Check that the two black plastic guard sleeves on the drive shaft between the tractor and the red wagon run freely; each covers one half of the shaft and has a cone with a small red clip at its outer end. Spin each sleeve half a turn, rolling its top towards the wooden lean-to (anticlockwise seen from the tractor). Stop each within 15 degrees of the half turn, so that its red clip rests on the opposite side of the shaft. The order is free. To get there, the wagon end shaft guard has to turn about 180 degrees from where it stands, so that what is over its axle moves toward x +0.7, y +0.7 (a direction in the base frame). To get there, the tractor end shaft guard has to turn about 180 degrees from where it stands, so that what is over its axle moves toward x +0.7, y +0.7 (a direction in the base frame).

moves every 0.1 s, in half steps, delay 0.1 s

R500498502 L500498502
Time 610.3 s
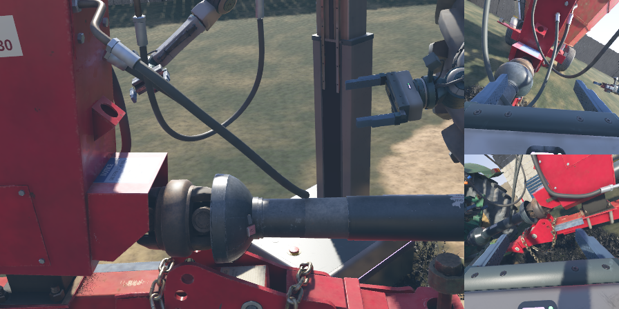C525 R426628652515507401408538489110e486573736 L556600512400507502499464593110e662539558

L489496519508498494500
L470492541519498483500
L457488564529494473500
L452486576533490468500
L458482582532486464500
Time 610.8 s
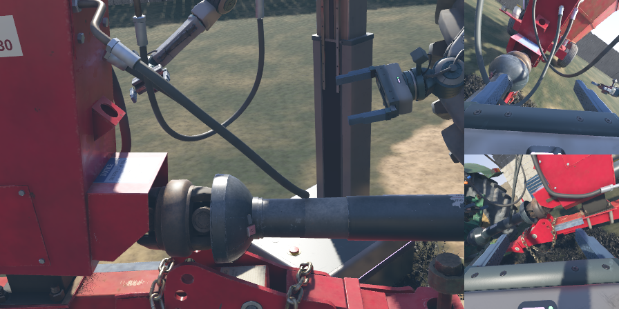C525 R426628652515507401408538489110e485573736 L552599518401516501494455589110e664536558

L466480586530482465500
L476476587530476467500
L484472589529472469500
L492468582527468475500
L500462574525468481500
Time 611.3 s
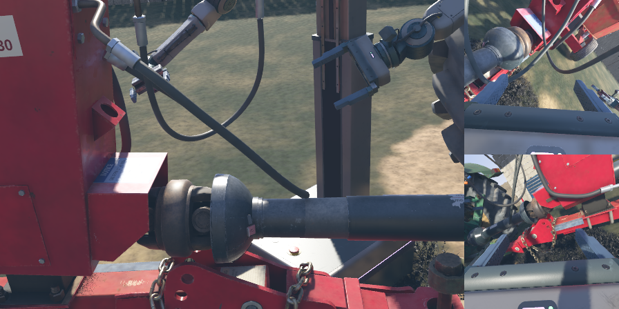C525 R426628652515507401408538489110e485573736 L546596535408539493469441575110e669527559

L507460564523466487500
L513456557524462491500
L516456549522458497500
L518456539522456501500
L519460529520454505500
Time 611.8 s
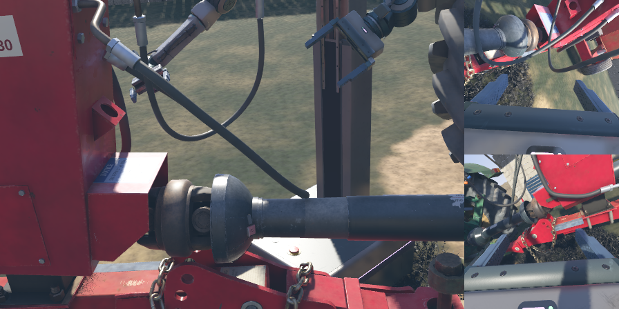C525 R426628652515507401408538489110e485572736 L547588547416549477447434554110e674522567

L521466519518454509500
L522476509517454513500
L524488499515454515500
L524500491515452517500
L523512483513452517500
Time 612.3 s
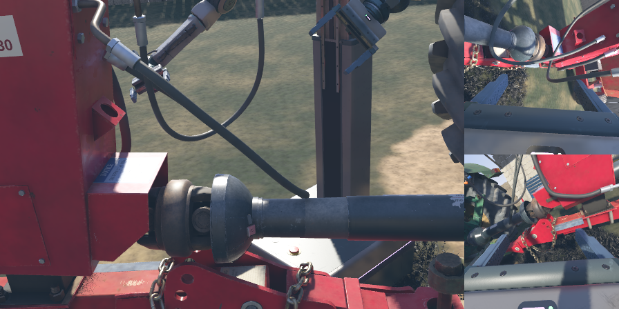C525 R426628652515507401408538489110e485572736 L551583550423547457440425526110e677525586

L523526477513454519500
L521542473511454519500
L519558469511454519500
L514574463513454521500
L510590461513454521500
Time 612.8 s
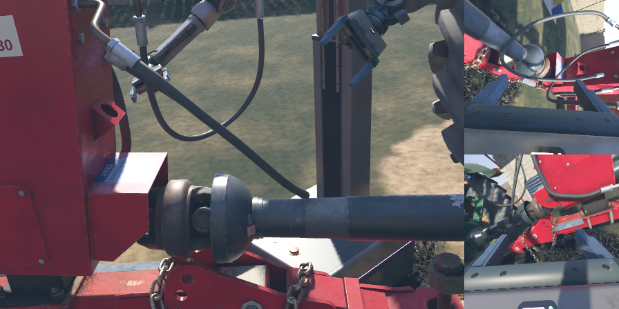C525 R426628652515507401408538489110e485572736 L555590545434542438446416500110e672536610

L502606456515454521500
L496616450515456521500
L489622444515456521500
L485624437515458521500
L481624431513458521500
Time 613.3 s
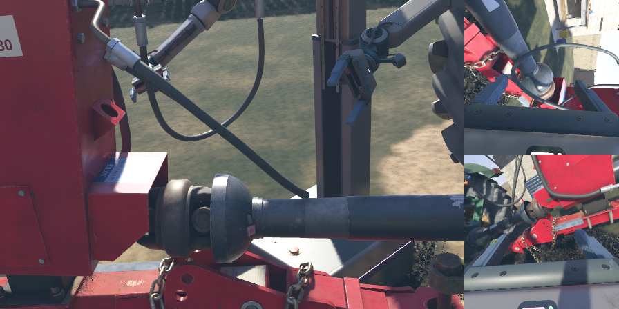C525 R426628652515507401408538489110e485572736 L555612535450540423463410477110e654554623

L480622423511458521500
L480618419511458521500
L482616415511458521500
L484616417511460521500
L486610425511464519500
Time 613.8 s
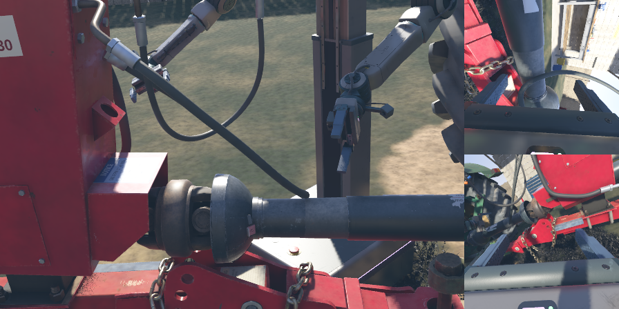C525 R425628652515507401408538489110e485572736 L551636519467540414486408463110e633571618

L492578448509476514500
hold
L500516492
hold
hold
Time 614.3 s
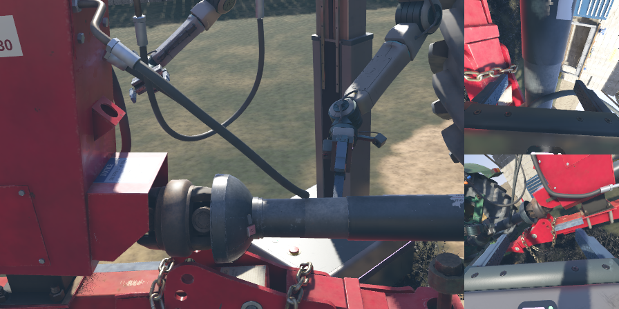C525 R425628652515507401408538489110e485572736 L549649511476542412498409458110e621578609

hold
L486514463500498500500
L472530427
L465540402
L469544399
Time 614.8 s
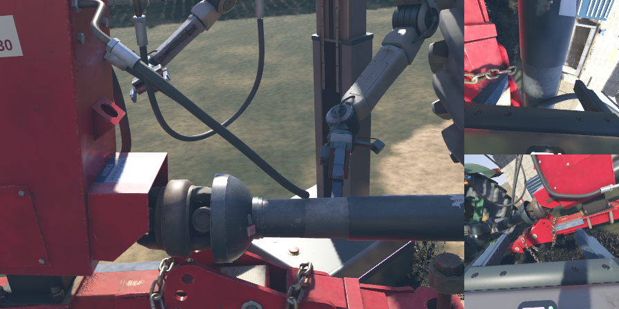C525 R425628652515507401408538489110e485572736 L547652505476541412498409458110e618580606

L476538415
L485530433500498502500
L492516458
hold
hold
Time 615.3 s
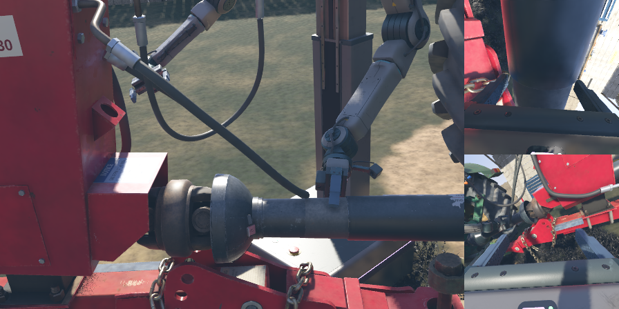C525 R425628652515507401408538489110e485572736 L542658490477541412499409458110e607583591

R502498500 L500500500500500500468
hold
hold
L502498500
hold
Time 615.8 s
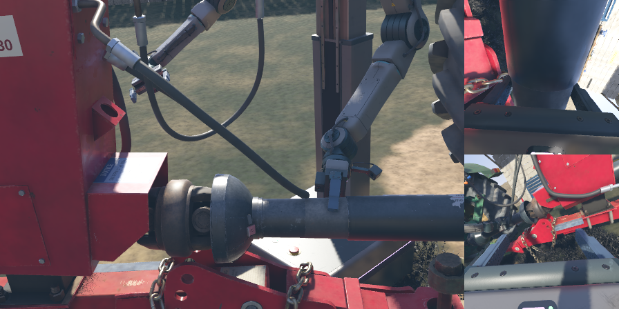C525 R425628652515507401408538489110e485572736 L542659489477541412499409458085e607583590

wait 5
L504498502
hold
hold
L506498502512500499500
L506500502524500497500
L506500502534500496500
L506500502538502496500
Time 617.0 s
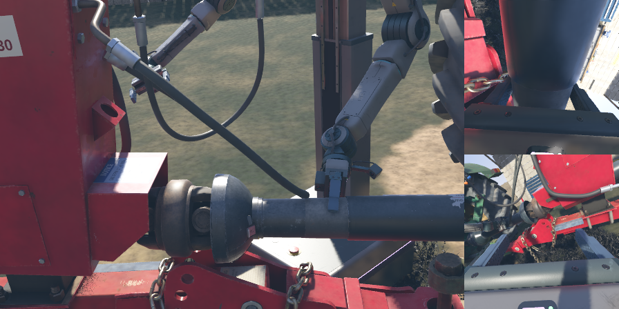C525 R425628652515507401408538489110e485572736 L542659489477545414498411454086e608583590

L506500504540502498500
L506502504542502498500
L506502504544502498500
L506502504546502498500
L506502506548502498500
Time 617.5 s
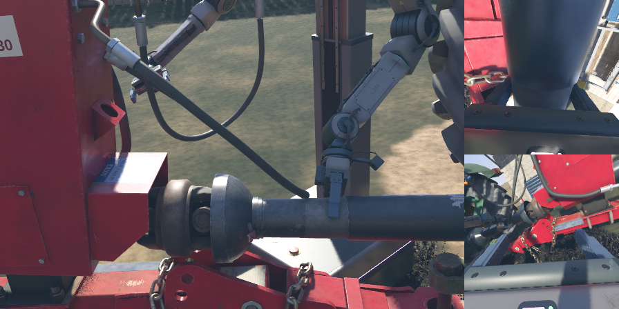C525 R425628652515507401408538489110e485572736 L542659490478568430496427431085e612582585

L506502506550502498500
L506502506550502496500
L506502506552500496500
L506502508552500496500
L506502508552500496500
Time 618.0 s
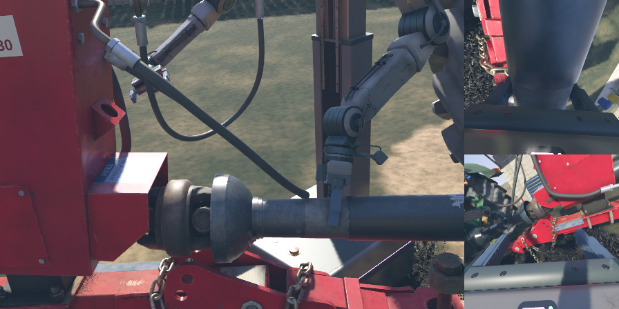C525 R425628652515507401408538489110e485572736 L542660491479587456493454412085e614579575

L506502508550500496504
L506502508550500496500
L506502508552500496500
L506502510552500496500
L506500510552500494500
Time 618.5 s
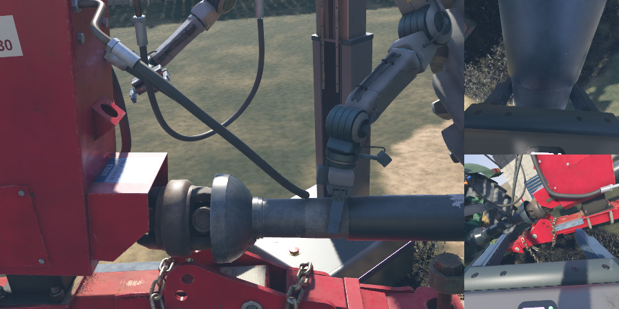C525 R425628652515507401408538489110e485572736 L542660492482598488491486401085e609577562

L506500510552500494500
L506500510552500494500
L506500510552502494500
L506500510552502494500
L506498510550502496525
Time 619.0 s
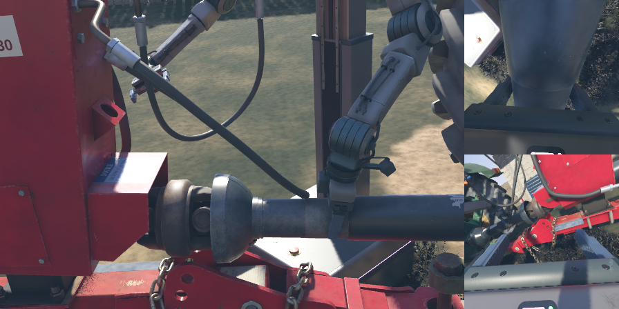C525 R425628652515507401408538489110e485572736 L542660493485596522490521403085e599574550

L506498510536500496500
L506498508522500497500
hold
hold
hold
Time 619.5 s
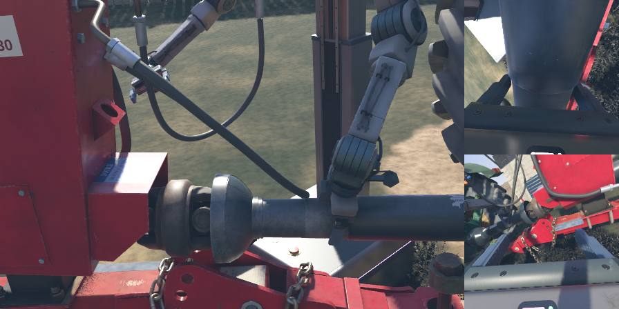C525 R425628651515507401408538489110e486572736 L543660494487589543491542410110e589570542

L498496500498500500500
L498500498484500501500
L500500496470500503500
L502500496458500504500
L504498496452498504500
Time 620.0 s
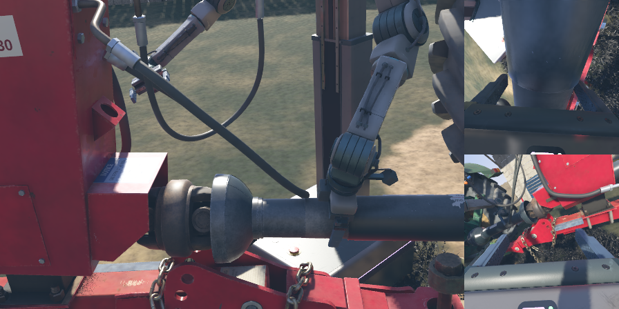C525 R425628651515507401408538489110e486572736 L543661494487592538491537408110e591571544

L502498496450498504500
L500498496450498506500
L498498496450498506500
L498498496450498506500
L500496494450498504500
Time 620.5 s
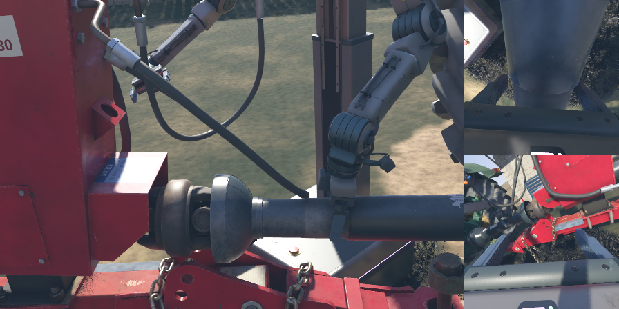C525 R426628652515507401408538489110e485572736 L543661493484599505491504400110e605575556

L500496494450498504500
L500496494450498504500
L500496496450500504500
L500496496450500506500
L502494496450498506500
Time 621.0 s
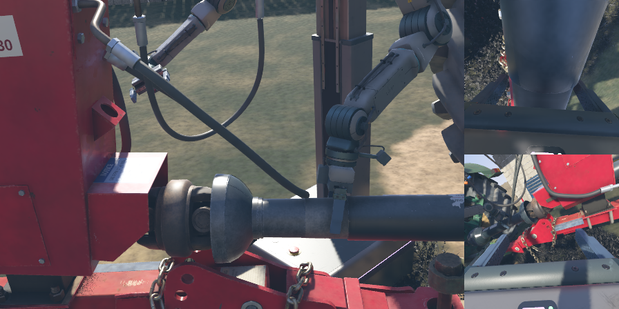C525 R426628652515507401408538489110e485572736 L543661491481594472492470405110e612578568

L502494496450498506500
L502494496450498504500
L500494496450498504500
L500492496450498504500
L500494498452500504500
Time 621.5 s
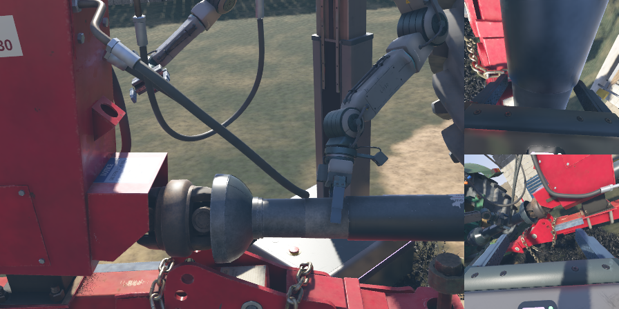C525 R426628652515507401408538489110e485572736 L543660490479578441495439421110e614580580

L500494498454500504500
L500492498458500504500
L500492498460500504500
L500492498460500502500
L498492498462500504500
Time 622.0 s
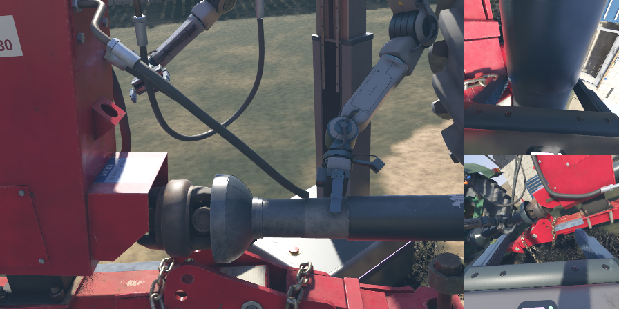C525 R425628652515507401408538489110e485572735 L543659490478556420498418443110e611582588

L498494500472500503500
hold
hold
L502498500498500500468
hold
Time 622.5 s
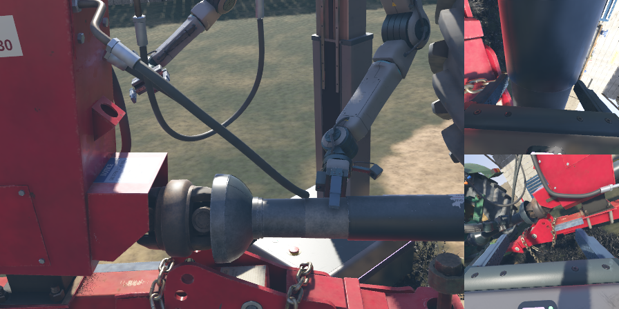C525 R425628652515507401408538489110e485572735 L542658489477541412499409458110e607583590

hold
hold
hold
hold
L502496500502500500500
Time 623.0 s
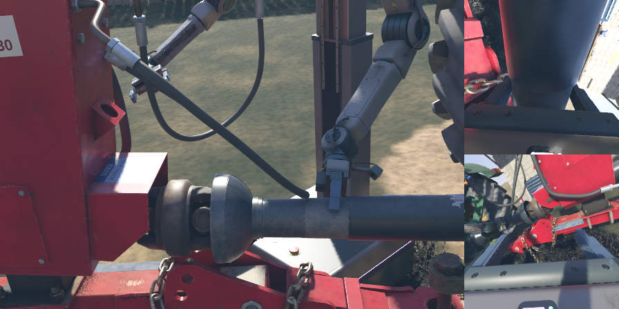C525 R425628652515507401408538489110e485572736 L543659489477541412499409458085e607583590

L502498502512500499500
L502498502522500497504
L502500502532500496500
L502500502536502496500
L502500504540502498500
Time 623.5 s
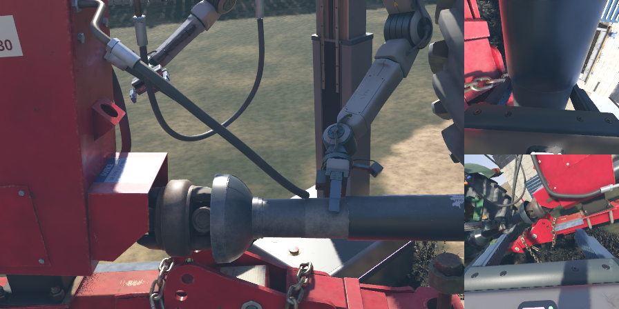C525 R425628652515507401408538489110e485572736 L543659490478550416498414449085e609583589

L502502504542502498500
L502502504544502498500
L502502504546502498500
L502502506548502498500
L502502506550502498500
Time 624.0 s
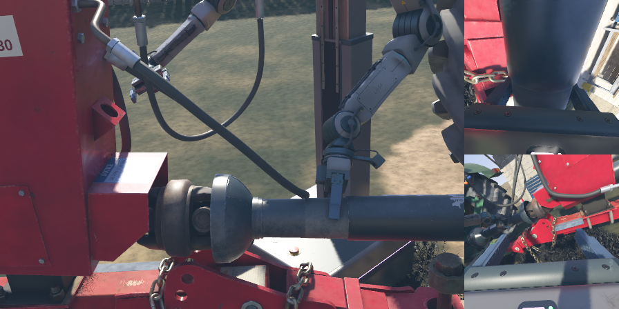C525 R425628652515507401408538489110e485572736 L543660490479572434495432427085e613581583

L502502506550502498500
L502502508552502498500
L502502508552502498500
L502502508552502496500
L502502508550500496500
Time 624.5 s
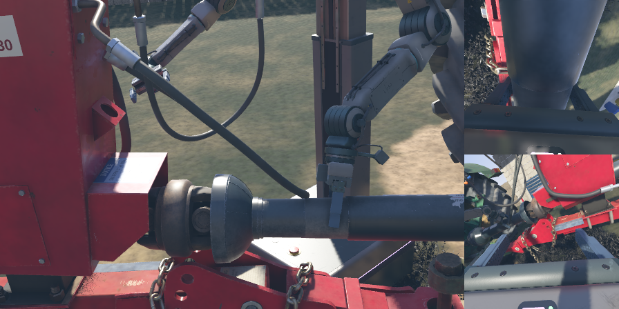C525 R425628652515507401408538489110e485572736 L543660491480590463493460408085e613579572

L502500508550500496500
L502500510550500496500
L502500510552502496500
L502500510552502496500
L502500510552502496500
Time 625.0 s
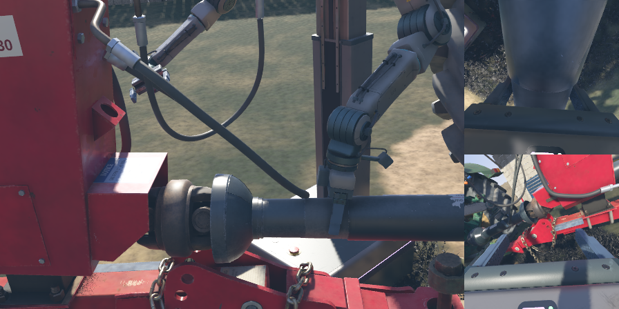C525 R425628652515507401408538489110e485572736 L543660492482598495491493401085e608576560

L502498510550502494500
L502498510550502494500
L502498510550502494500
L502498510548502496500
L502498508536502496500
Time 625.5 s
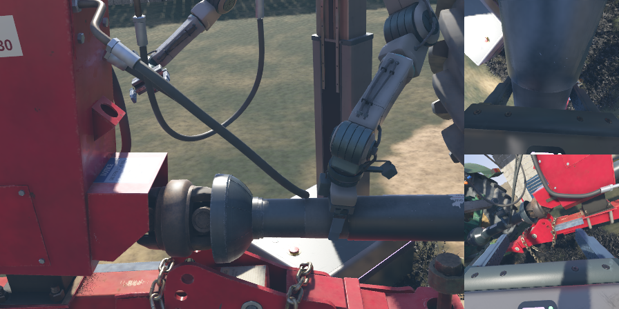C525 R426628652515507401408538489110e485572736 L543660493486595529490528404085e596573547

L502498508
hold
hold
hold
hold
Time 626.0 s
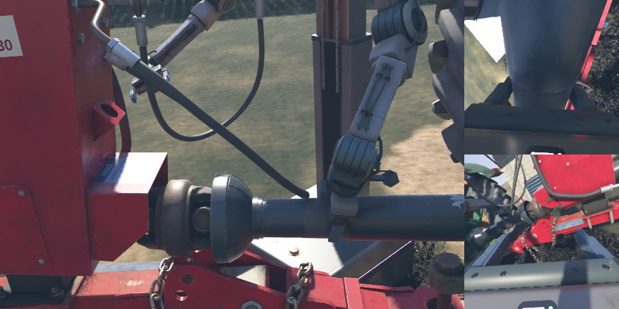C525 R426628651515507401408538489110e486572736 L543660494487589543490542410085e589570542

L502498506502500498525
hold
hold
hold
hold
hold
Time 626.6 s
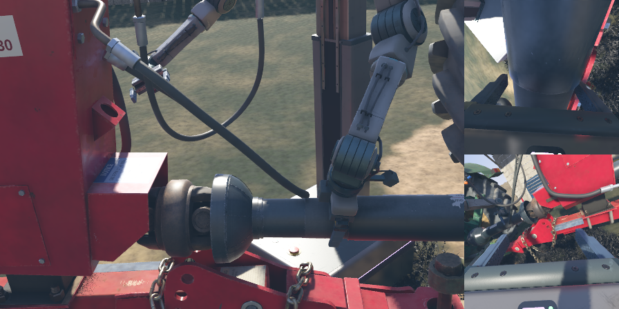C525 R426628652515507401408538489110e486572736 L543660495487589543491542410110e589570542

L502498498498500500500
L506500496486502499500
L512502493470502497500
L518502493458502496500
L518498495452500496500
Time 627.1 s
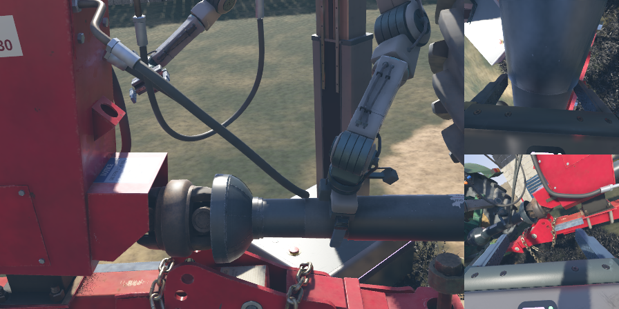C525 R425628651515507401408538489110e486572736 L544661494489593535490534407110e591571544

L518498495450500496500
L516498493450500496500
L516498493450500496500
L516498493450498494500
L518498493450498494500
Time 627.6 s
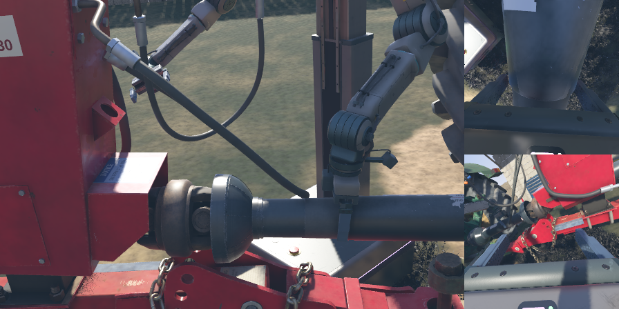C525 R425628652515507401408538489110e485572736 L547661492492600502491501400110e605575556

L518498493450498494500
L518496493450496496500
L518496493450496496500
L518496493450496496500
L518496495450494496500
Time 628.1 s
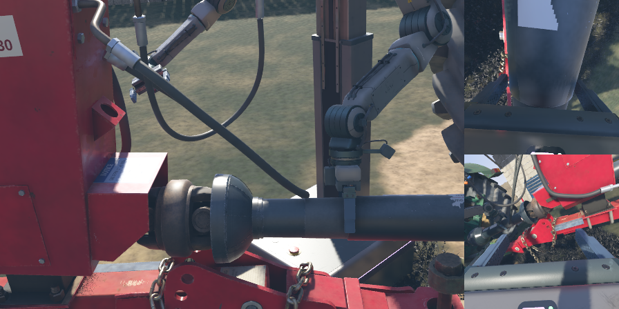C525 R426628652515507401408538489110e485572736 L551661490496594467493467406110e612578568

L516494493450494496500
L518494495450494496500
L518494493450494496500
L520494495450492496500
L518494495452492496500
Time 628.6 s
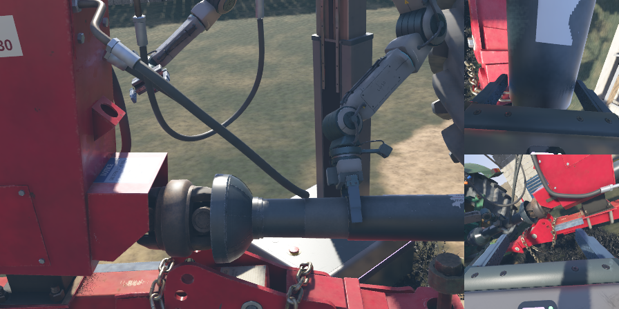C525 R425628652515507401408538489110e485572736 L554660489500578437495437422110e613580580

L516494495452492496500
L514494495456492498500
L514494497458492498500
L514492497460494500500
L512492497462494500500
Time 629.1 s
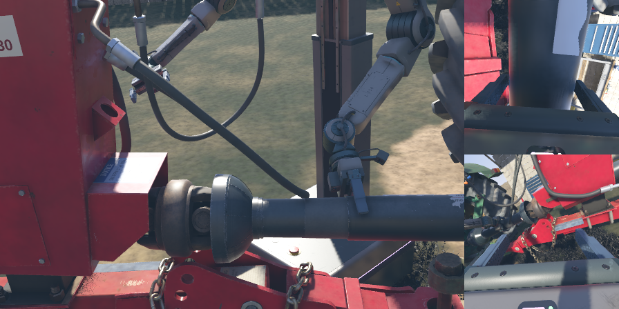C525 R425628652515507401408538489110e485572735 L557660488506555417498417445110e609583588

L510494500472496499500
hold
hold
L502498500498500500478
hold
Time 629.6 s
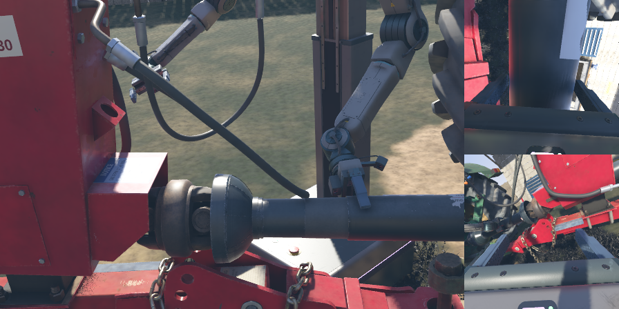C525 R425628652515507401408538489110e485572735 L558659488508542410499409458110e606584590

hold
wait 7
L500496500
hold
hold
L502498500516500499500
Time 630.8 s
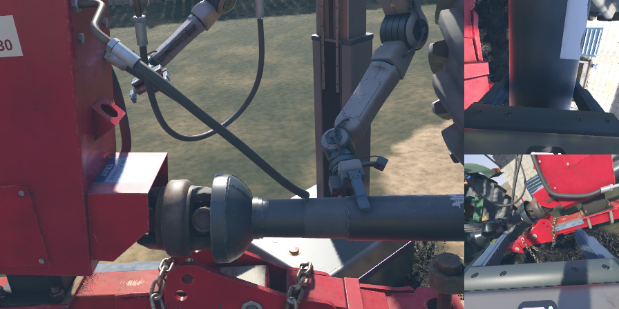C525 R425628652515507401408538489110e485572736 L558659488508542410499409458095e606584590

L502500502532500498500
L502500502544500496500
L502500504548502496500
L500500504550502498500
L500500504550502498500
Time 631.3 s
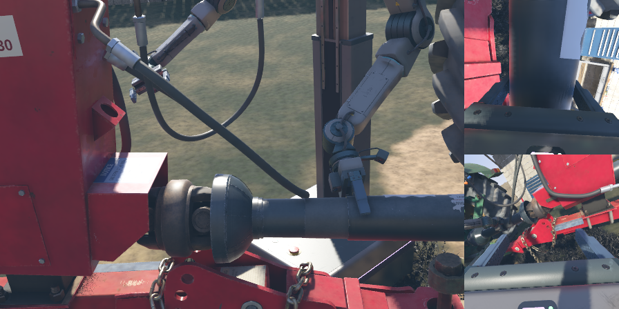C525 R425628652515507401408538489110e485572736 L558660488509559420497420440095e610583588

L500500504552502498500
L500500506552502498500
L500500506552502498500
L500500506552502498500
L500500506552502498500
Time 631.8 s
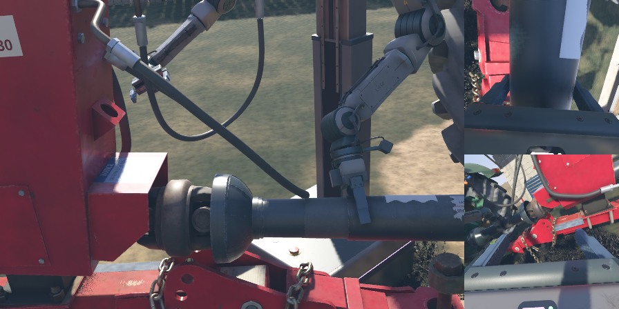C525 R425628652515507401408538489110e485572736 L558660489511583445494446416095e612580578

L500500506552502498500
L500500506550500498500
L500500508552500496500
L500498508552500496500
L500498508552500496500
